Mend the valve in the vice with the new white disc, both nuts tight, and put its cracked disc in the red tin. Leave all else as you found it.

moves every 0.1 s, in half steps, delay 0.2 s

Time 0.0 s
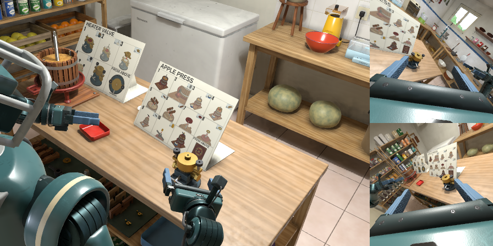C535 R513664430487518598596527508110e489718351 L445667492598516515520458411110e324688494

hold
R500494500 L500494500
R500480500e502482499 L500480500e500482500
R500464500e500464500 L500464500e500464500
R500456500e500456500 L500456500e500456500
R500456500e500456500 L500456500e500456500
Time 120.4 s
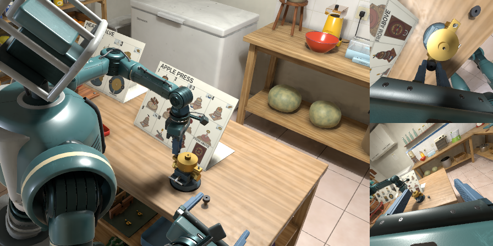C535 R530652388552518583579527445110e460706343 L508712516500600500470500405028e446649557

L499500498500406500500
L499498498500394500500
L500500500500392500500e500502500
L500500500500394500500
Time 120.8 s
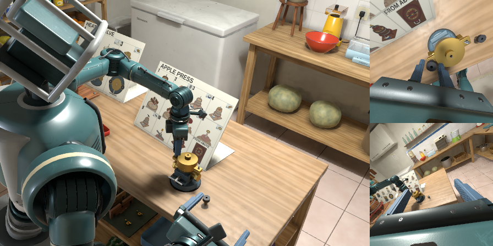C535 R530652388552518583579527445110e460706343 L508712516500600500534500406034e446650558

L500500500500392500500
L500500500500392500500
L500500500501394502500e502500499
L500500500501392502500
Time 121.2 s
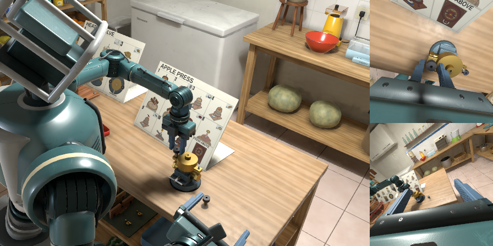C535 R530652388552518583579527445110e461706342 L508712516501600500592499461034e446651558

L500500500500392500500
L500500500500394500500
L500500500500392500500
L500500500500392500500e498502501
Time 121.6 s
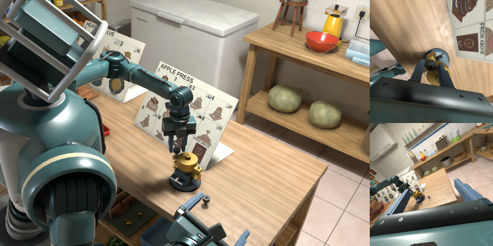C535 R530652388552518583579527445110e461706343 L508712516500600500591500540034e446652557

L500500500500394500500
L500500500500394500500
L500500500500392500500
L500500500500392500500
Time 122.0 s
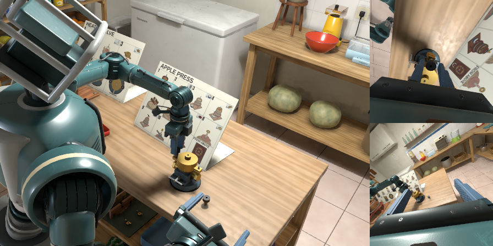C535 R530652388552518583579527445110e461706342 L508712516500600500532500595034e445654557

L499500498501394502500e503506496
L499502498501394502500
L500502500500394500500
L500500500500392500500e498504501
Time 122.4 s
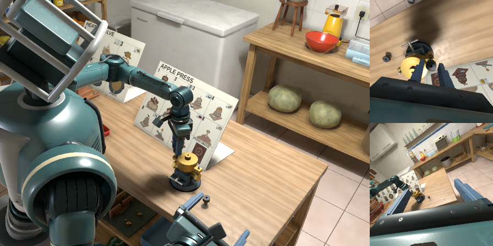C535 R530652388552518583579527445110e460706343 L508712516499600500453499588034e445656557

L500498500500392500500
L500500500502392499500
L500500500502392499500
L500500500500392500500
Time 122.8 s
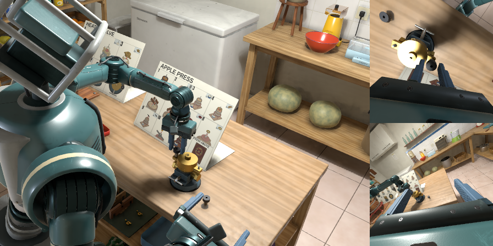C535 R530652388552518583579527445110e461706342 L508712516500600500403500525034e445657556

L500500500500400500500e499506498
L500502500500440500500
L500500500500480500500
hold
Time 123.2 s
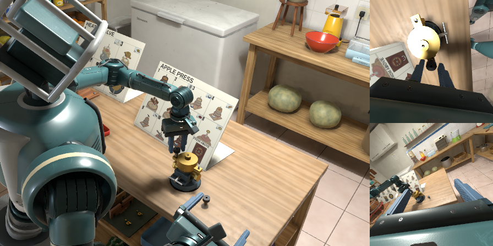C535 R530652388552518583579527445110e460706343 L508712516500600500409500459034e445659556

L500500500500500500500
L500500500
L500500500500502500466
L500500500500516500500
L500500500500534500500
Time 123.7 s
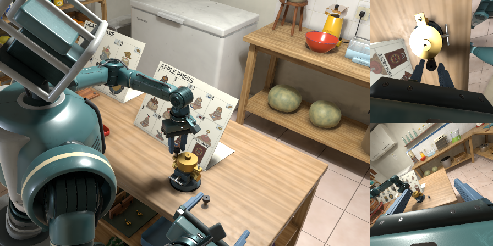C535 R530652388552518583579527445110e460706343 L508712516500600500409500458030e445659556

L500500500500566500500
L500500500500594500500e498486505
L500500500500604500500
L500500500500608500500
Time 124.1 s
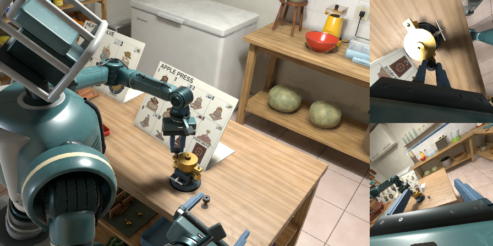C535 R530652388552518583579527445110e460706343 L508712516500600500400500504023e445658556

L500500500500606500500
L500500500498606501500
L500500500498608501500e501490502
L500500500500608500500
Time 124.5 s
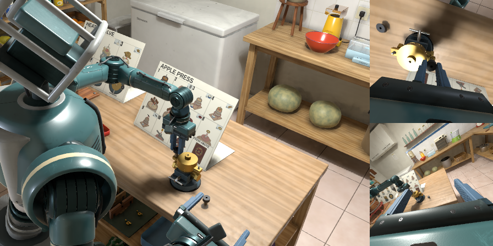C535 R530652388552518583579527445110e461706343 L508712516500600500435500576023e445656557

L500500500500606500500
L500500500500606500500
L500500500500608500500e501488502
L500500500498608501500
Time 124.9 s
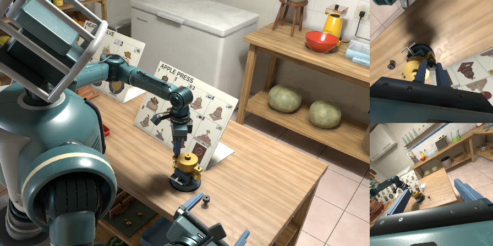C535 R530652388552518583579527445110e461706343 L508712516500600501511499599023e445655557

L501500502498608501500
L501500502500606500500
L501500502500608500500e501490502
L501500502500608500500
